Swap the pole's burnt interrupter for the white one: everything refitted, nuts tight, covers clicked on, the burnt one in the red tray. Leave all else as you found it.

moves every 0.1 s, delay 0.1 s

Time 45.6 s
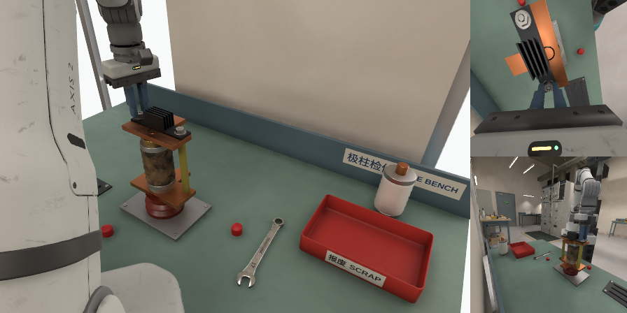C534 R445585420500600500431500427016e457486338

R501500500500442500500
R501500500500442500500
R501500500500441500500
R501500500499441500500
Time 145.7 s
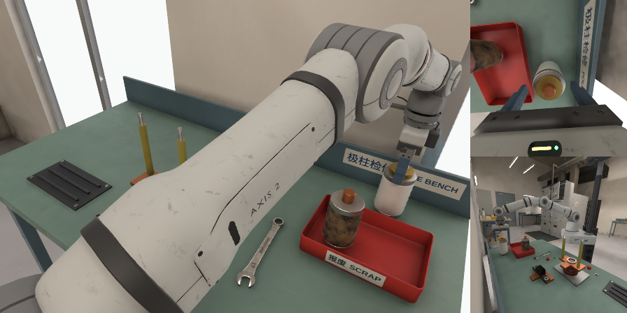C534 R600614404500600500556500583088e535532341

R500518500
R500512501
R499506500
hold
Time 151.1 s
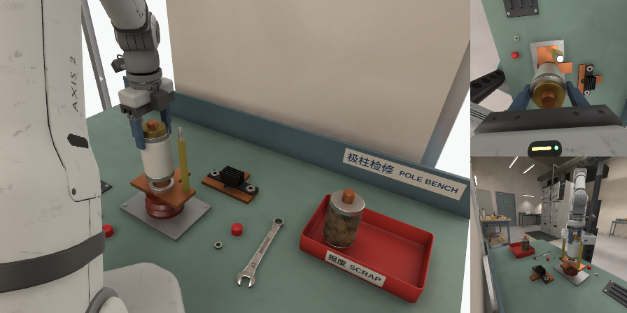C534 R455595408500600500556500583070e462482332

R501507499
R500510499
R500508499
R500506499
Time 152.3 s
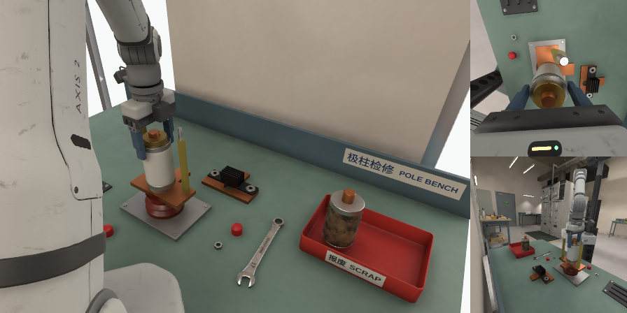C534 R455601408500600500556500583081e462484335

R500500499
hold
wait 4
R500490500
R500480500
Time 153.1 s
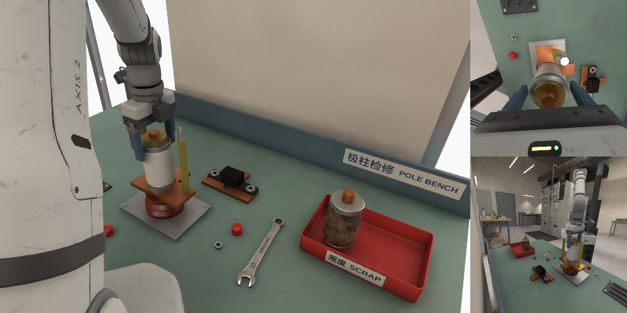C534 R455601407500600500556500583086e461484335

R500473500
R502472501500500500524
R512472508
R523473516
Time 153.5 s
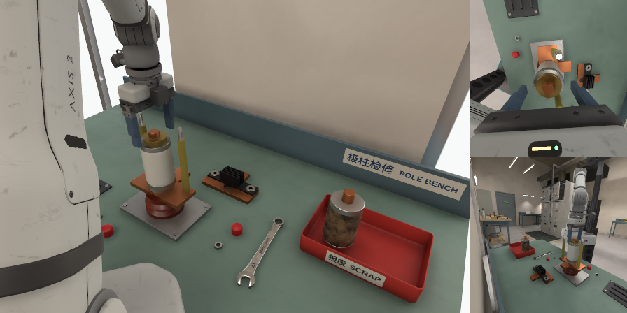C534 R456590408500600500556500583094e462481331

R535482525
R541494530
R541512531
R538527529
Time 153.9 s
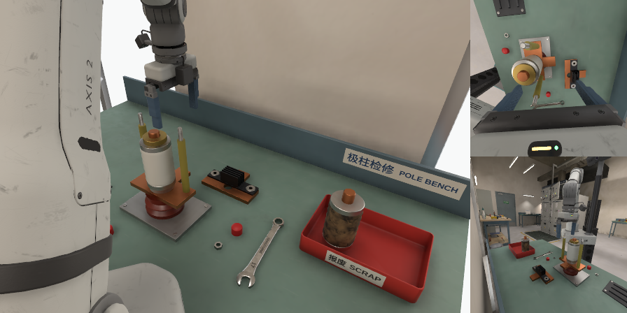C534 R470585418499600500556500583110e467483334

R532540524
R528546519
R526548515
R527548513
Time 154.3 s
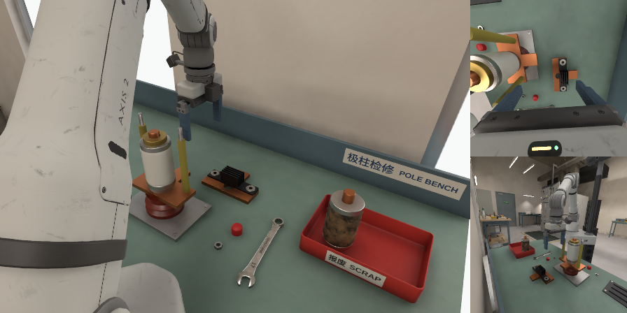C534 R482601428499600500556501583110e473494347

R528548512
R530547510
R530543509
R529538507
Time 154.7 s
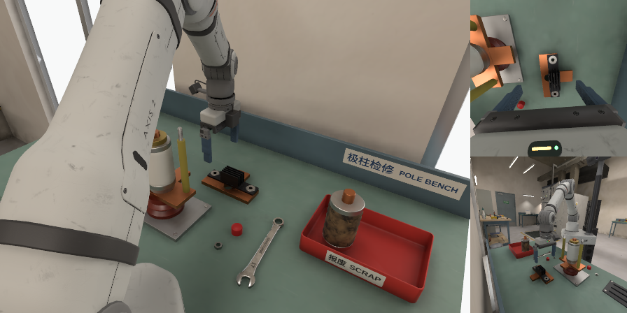C534 R494620433500600500556500583110e480507357

R520530505
R510522502
R502511500
hold
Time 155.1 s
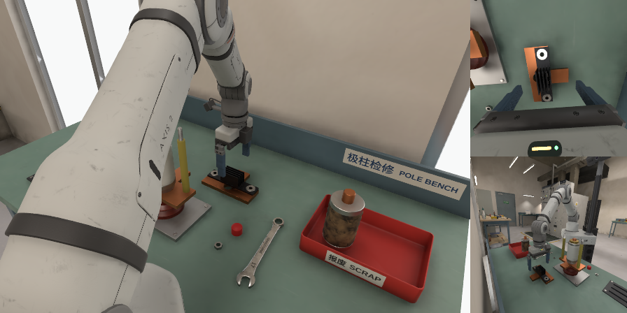C534 R501631435500600500556500583110e485517362

hold
R500499500
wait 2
R500515500
R500528500
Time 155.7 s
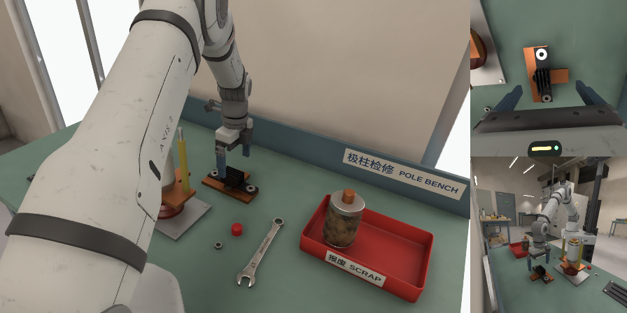C534 R501632435500600500556500583110e485517362

R500533499
R500523500
R500512499
hold
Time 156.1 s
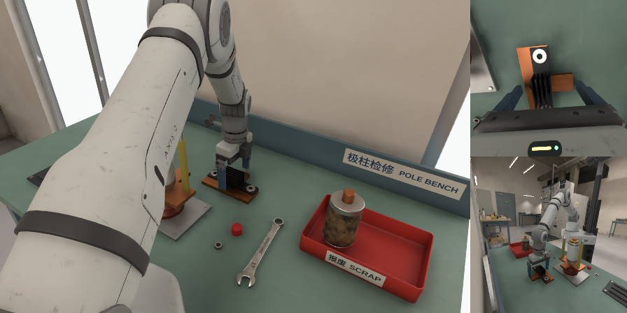C534 R501643435500600500556500583110e486524365

hold
hold
R500504500
R500509500
R500511500
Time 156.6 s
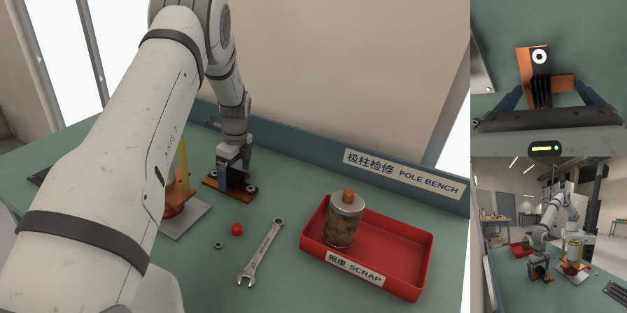C534 R501644435500600500556500583110e486525366

R500508500
hold
hold
hold
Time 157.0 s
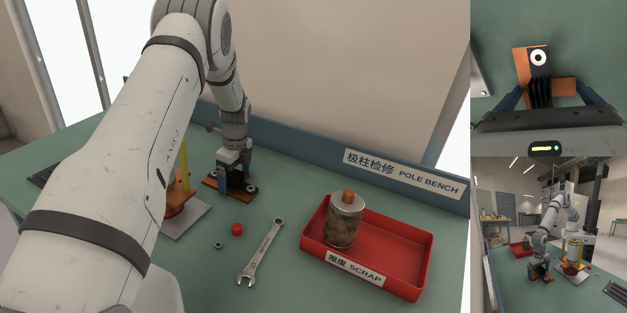C534 R501647435500600500556500583110e486527367

R500500500500500500460
R500500500500500500460
R500500500500500500460
R500499500500500500460
R500499500500500500490
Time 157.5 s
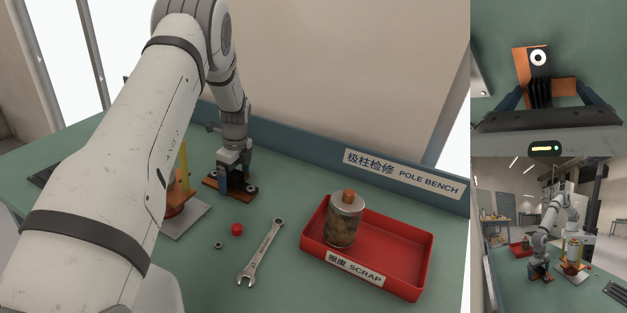C534 R501647435500600500556500583108e486527367

R500499500500500500490
R500499500500500500490
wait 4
R499491499
R496481498
R489466496
R482455493
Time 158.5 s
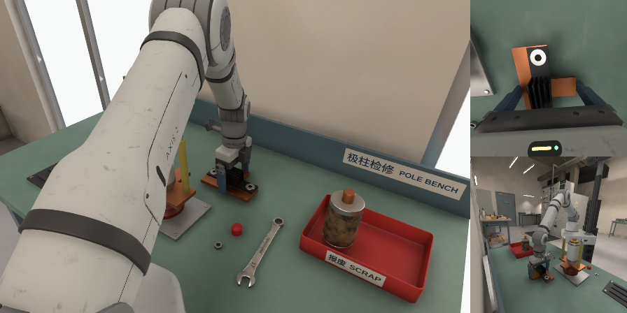C534 R500644434500600500556500583108e486525366

R478445491
R478442491
R480441494
R481442495
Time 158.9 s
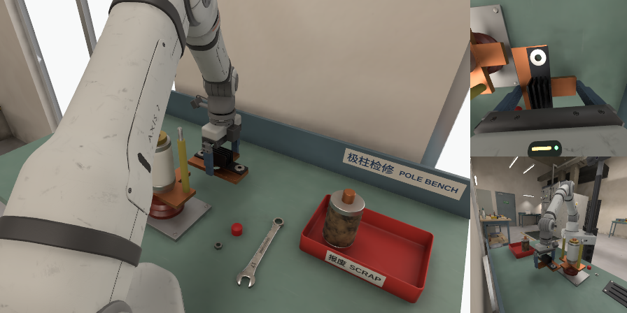C534 R492624431500600501556500583108e481511359

R483442498
R484441498
R483441497
R482442496
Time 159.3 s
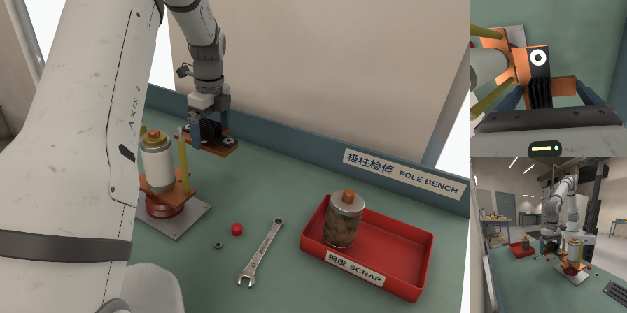C534 R485603429500600500556500583108e476499350

R478445491
R472450487
R465459480
R461468475
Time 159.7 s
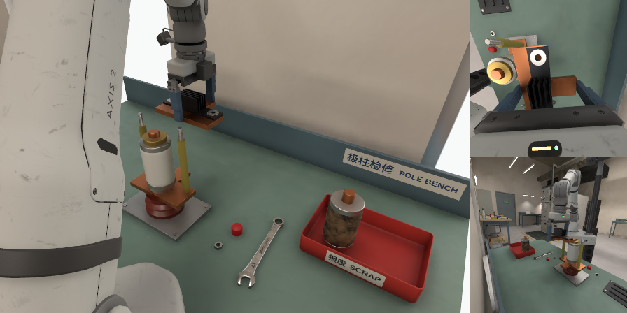C534 R475583425500600500556500583108e471489341

R462482473
R466493475
R478504483
R489508492
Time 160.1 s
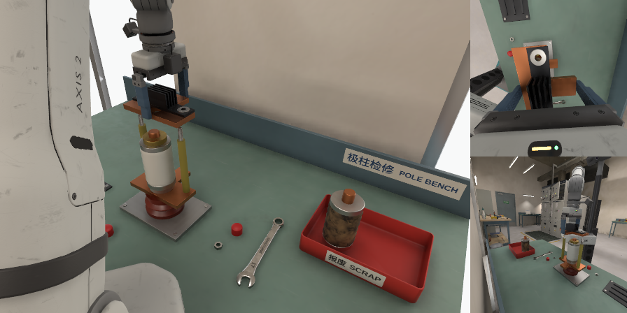C534 R461579415500600501556499583108e465481331

R498506498
hold
hold
hold
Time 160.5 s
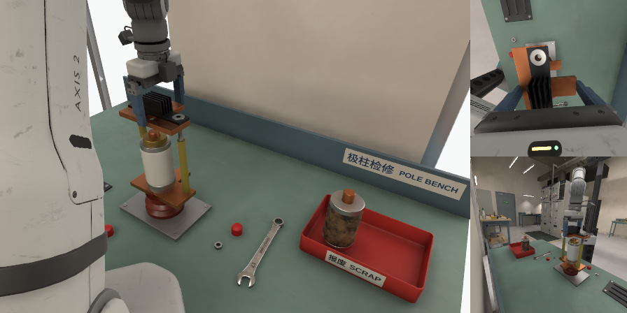C534 R460582414500600500556500583108e464481331

R500499499
R500502499499500500500
R500503499
R500501500
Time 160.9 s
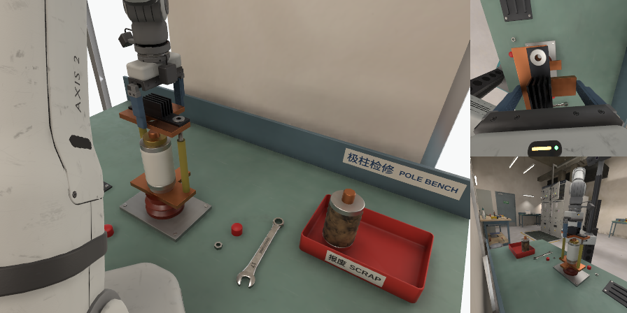C534 R460583414500600500556500583108e464481331

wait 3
R500496499
hold
R500496498
R500496498
hold
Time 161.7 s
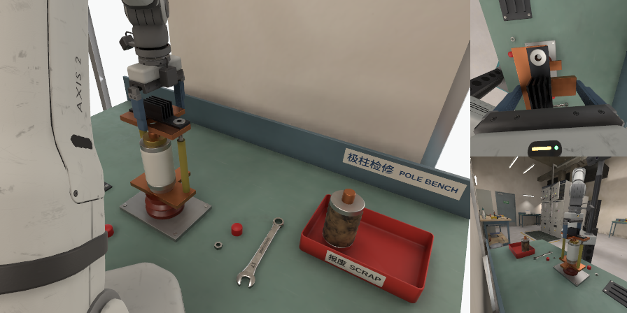C534 R460584414500600500556500583108e464482332

hold
R500502499
R500508499
R500511499
R500509499
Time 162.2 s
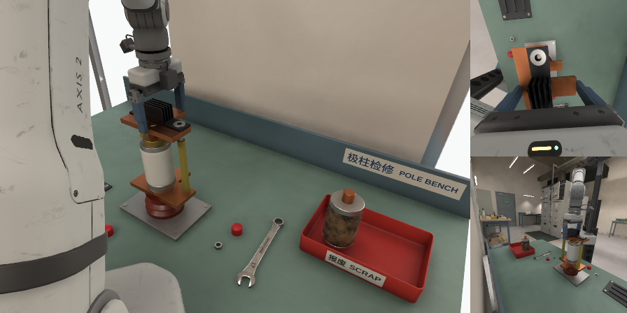C534 R460587414500600500556500583108e464482333

R500505499
R500503499
hold
hold
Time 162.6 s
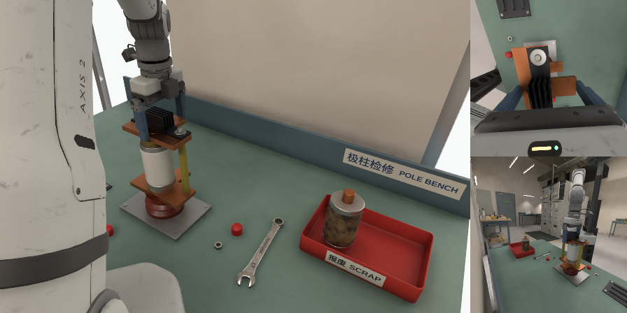C534 R460591414500600500556500583108e464484335

R500502499500500500510
hold
hold
hold
hold
